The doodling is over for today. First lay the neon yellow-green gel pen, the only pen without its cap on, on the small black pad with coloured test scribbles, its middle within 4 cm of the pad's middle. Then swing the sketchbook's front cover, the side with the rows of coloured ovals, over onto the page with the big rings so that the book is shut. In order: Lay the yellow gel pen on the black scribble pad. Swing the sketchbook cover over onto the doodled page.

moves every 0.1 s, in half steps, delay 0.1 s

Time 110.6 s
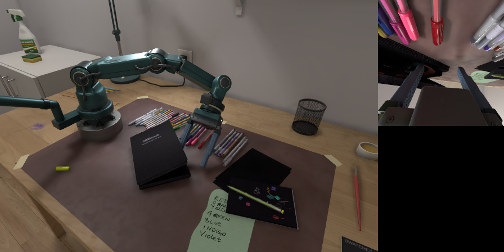C535 R496606358459567439585504447070

R484510462499498496500
R489510473
hold
R499510491
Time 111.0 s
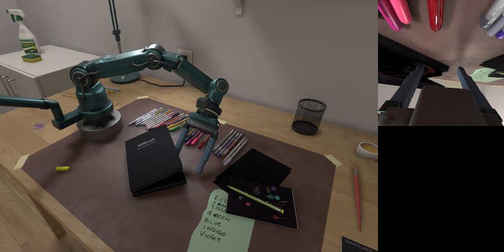C535 R494606354459567438585504447070

hold
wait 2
R496508488499500497460
R493508478498500499460
R496508471499498497462
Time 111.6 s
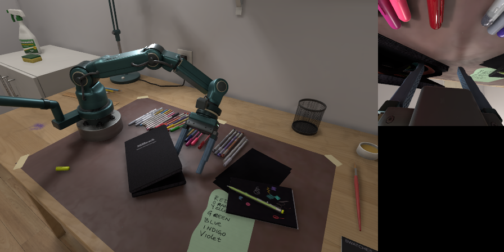C535 R493606353458567438585504447047

R500508466
R506510466
R510510465
R512510472
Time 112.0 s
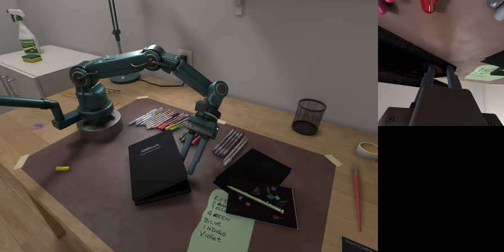C535 R493606349458566438585504447025

R510510478
R507510486
hold
hold
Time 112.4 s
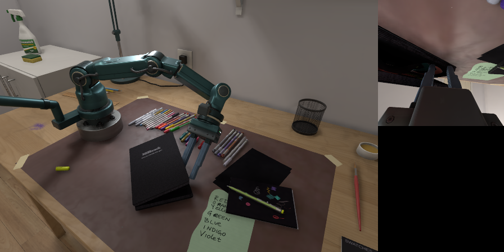C535 R495606345458566438585504447025

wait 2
R501504496
R501500498503496497500
R506498500509494493500
R514500503513490488500
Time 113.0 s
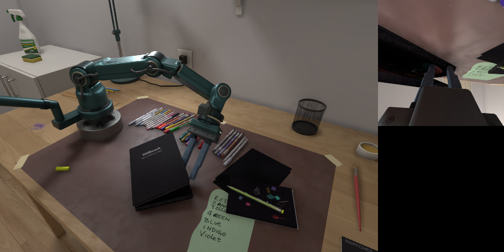C535 R494606345459567438585504447024

R518500504516488485500
R519502505516488485500
R518506504516490486500
R513510505512492490500
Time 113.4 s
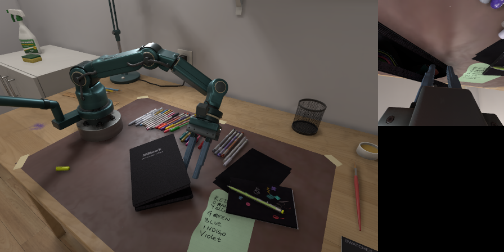C535 R497606346468575442589501454024

R511512504
R511512504
R515514505
R517510506
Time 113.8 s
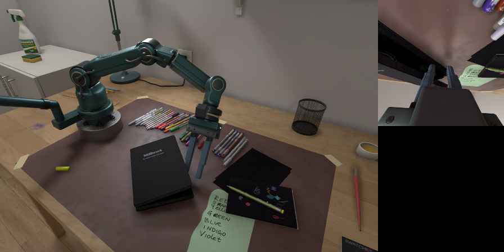C535 R499607346472578444590501456025

R518500504
R515486505
R510462508
R502438511
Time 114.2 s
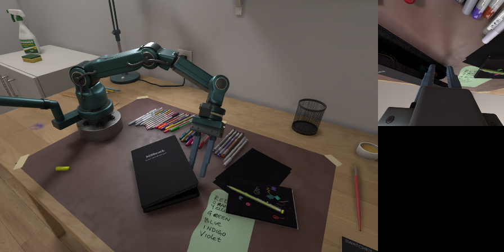C535 R501606347472578444590501456024

R486426521
R474426525
R474446520
hold
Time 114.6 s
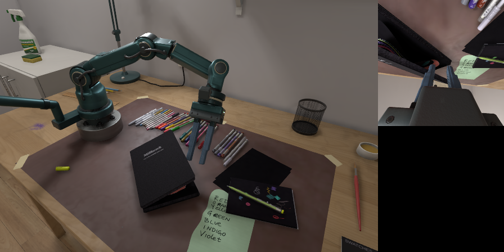C535 R500594350473578444590500456024

R492490504
hold
R499500502
hold
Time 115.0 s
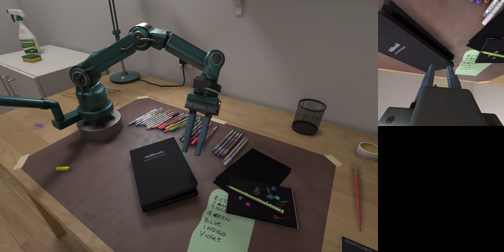C535 R498592351473578444590500456024

hold
hold
hold
R500502500507516486500
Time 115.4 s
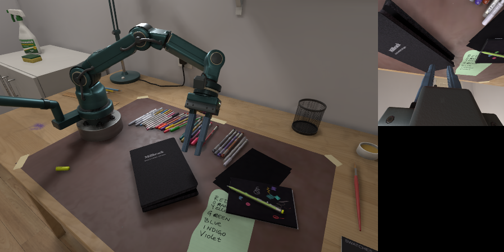C535 R498592351473578444590500456024

R500506500517532470500
R498508499528552453500
R500510500534564442500
R502508501537574439500
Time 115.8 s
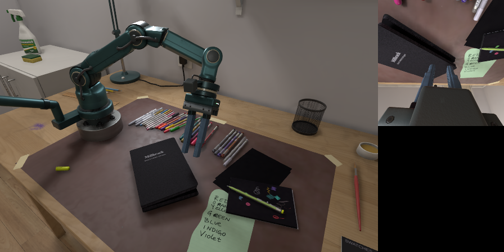C535 R498593351479590461576489436024

R502508501539580438500
R504506501541584440500
R504504501542588443500
R504502501544590448500
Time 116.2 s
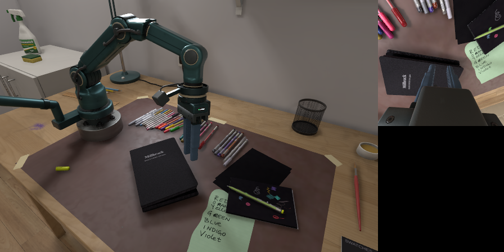C535 R498595351501599487533488407024

R504500499545590452500
R505500498545592457500
R505500498547592459500
R506498496550594463500
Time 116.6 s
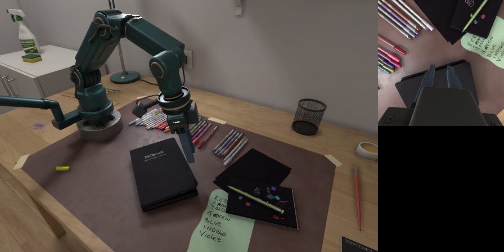C535 R499595351523597505488507401024

R504498495551594465500
R505496493552594468500
R503498491553594470500
R504496489553594472500
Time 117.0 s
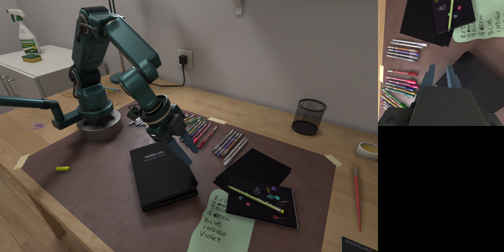C535 R500594350549586513441544432024

R502498488554594475500
R500498487555594477500
R500498487557594478500
R499498485559594479500
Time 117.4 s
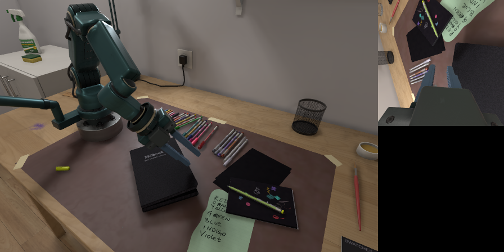C535 R500594348566575506426566487024

R497500484559594479500
R495500483558594480500
R495502483558594480500
R493502483558594480500
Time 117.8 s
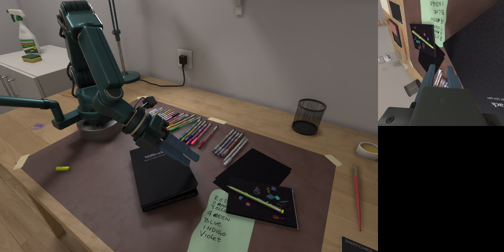C535 R500594346574567494440569540024

R492504480558594480500
R490504480558594480500
R490506481560594481500
R487506483559594479500
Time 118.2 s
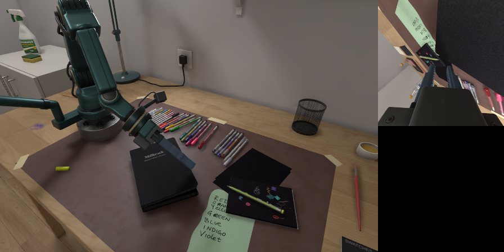C535 R498595342572564473488549586024

R487508483559594479500
R485510482557592478500
R485510482555590477500
R487514483545576480500
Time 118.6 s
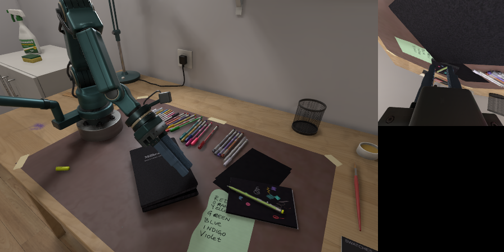C535 R496596340562567459540518590024

R488516485535560485500
R491514490522536493500
hold
hold
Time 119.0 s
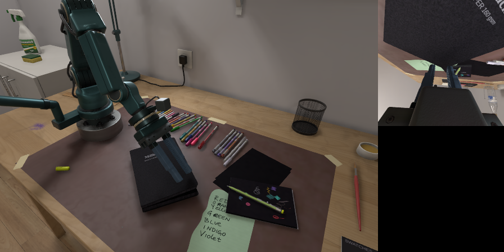C535 R494598338554571455563501578024

hold
hold
R503512499
R501522498
R500526500
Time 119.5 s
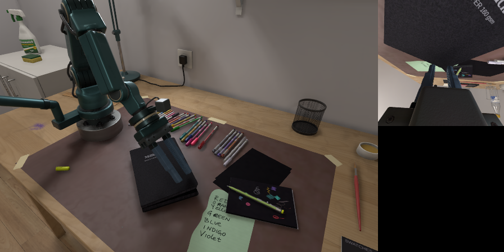C535 R494599338554571455564501577024

R500520500
R497520501502500501500
R496522501503500503500
R489518496503504503500
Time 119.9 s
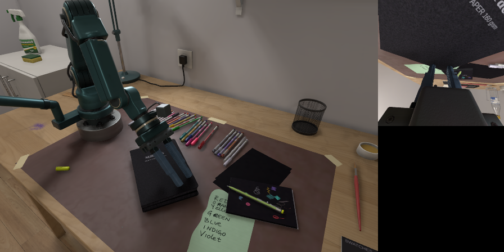C535 R494602338554571455564500577024

R483512489501508503500
R472510484501514504500
R466510477501518504500
R461510473502520505500
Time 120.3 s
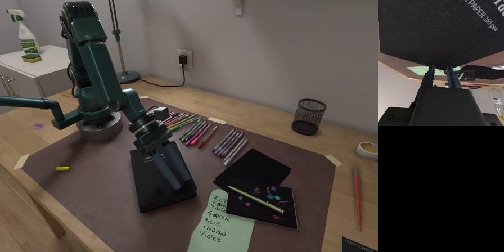C535 R493603336553571453566500575025

R458510470503522503500
R456510467503524503500
R456510467501522503500
R458508468504520501500
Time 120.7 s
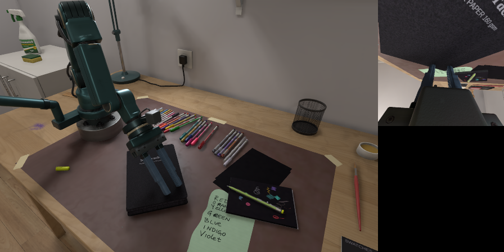C535 R487603332547571448574500567024

R470508477504514501500
R481508487
hold
hold
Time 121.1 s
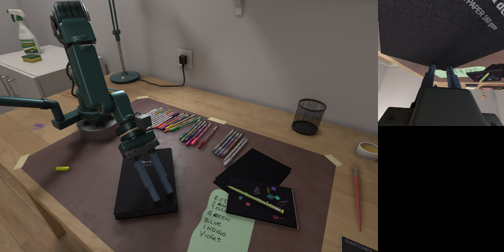C535 R482603327543571444580499560024

hold
hold
R486488516496492501500
R474470531491480501500
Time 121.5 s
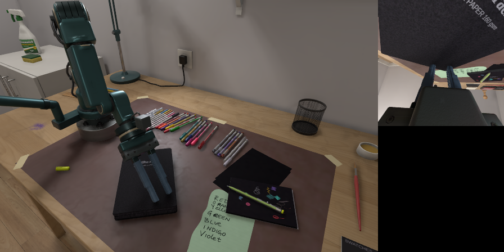C535 R481603328543571444580500561024

R463460550487464500500
R457464565488450498500
R454478575492440499500
R453486579496436501500
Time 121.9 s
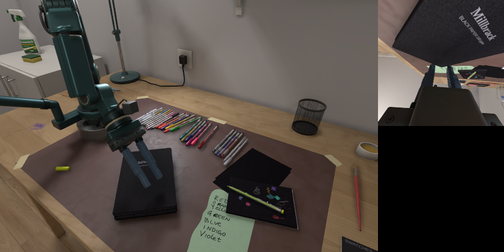C535 R475597337556567451563504578024

R452494580499432504500
R449496582502426507500
R447500581504422512500
R446504580504420518500
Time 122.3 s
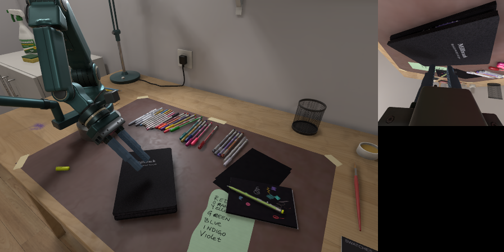C535 R467596350569568476527506596024

R445510576507430522500
R448518566512450521500
R459518549514470516500
R475514529
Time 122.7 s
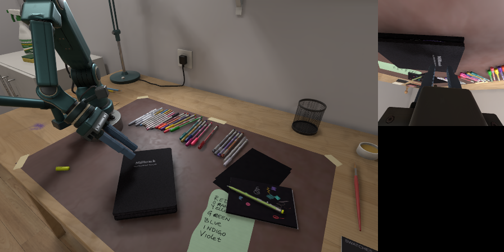C535 R459598361565576502495502600024

hold
hold
hold
hold
R503512499
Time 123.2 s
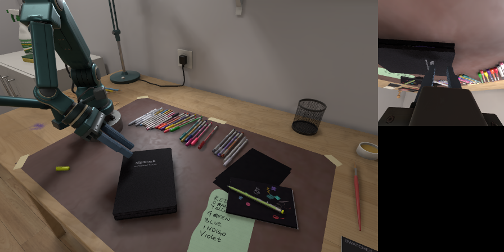C535 R457599363564577505493499600024

R504524499498498499500
R503528499
R502522501
R500516500
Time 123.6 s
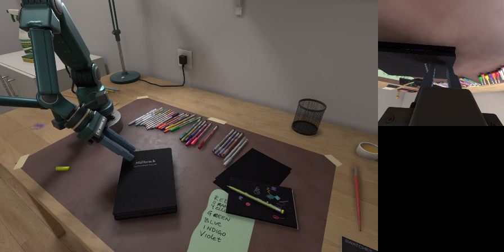C535 R458602363564577505492500600024

R502512501499502502500
R510508502502506501500
R520506503502510501500
R534506506500516500500
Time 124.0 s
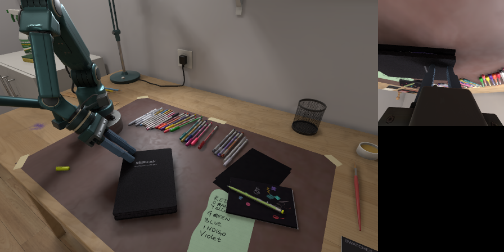C535 R459603363564577504494500600024

R542506507500520500500
R548506509500524500500
R550506509502524501500
R550506509501524503500
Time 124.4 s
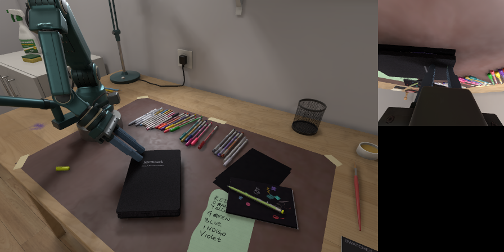C535 R465603364564576497505500600024

R548506509501524503500
R542506509500522500500
R533506508500518500500
R521500506
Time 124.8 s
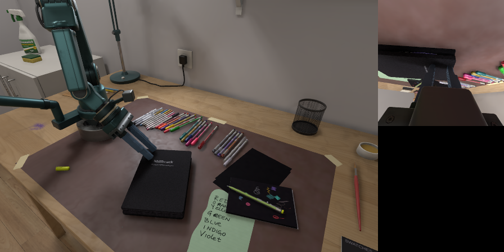C535 R473603365563577488519500598024

R512492502
R504474501
R502456501
R500460500
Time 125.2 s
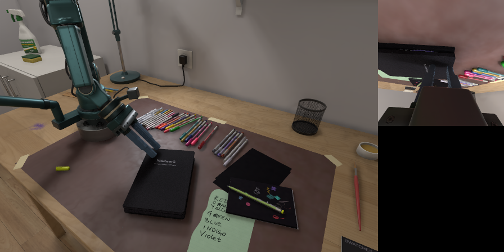C535 R474600366562577487521500598024

hold
hold
hold
hold
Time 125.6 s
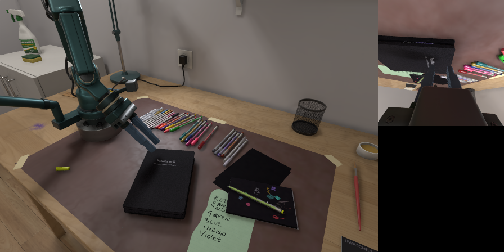C535 R474597365562577487521500598024

R500466500501502498536
R498432499
R501404498
R501402498
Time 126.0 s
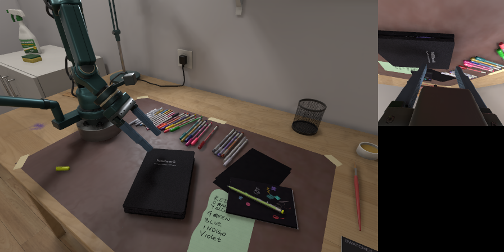C535 R474589365563576487521500598060

R500426500
R498458499
hold
hold
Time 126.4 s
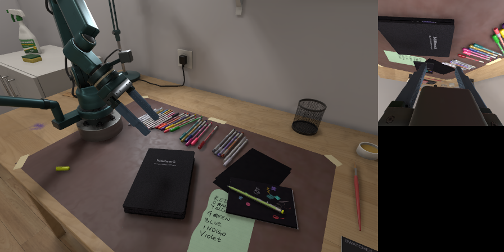C535 R474579365563577486522500598060

hold
hold
hold
hold
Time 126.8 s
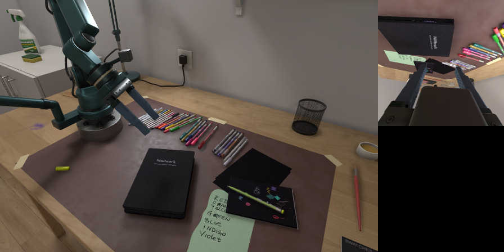C535 R474579365563577486522500598060

hold
hold
hold
hold
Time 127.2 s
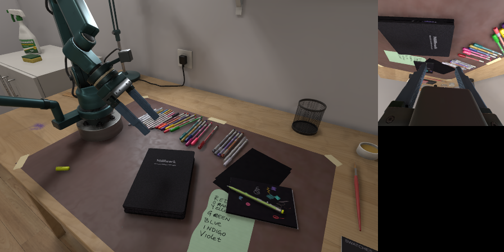C535 R474579365563577486522500598060

done
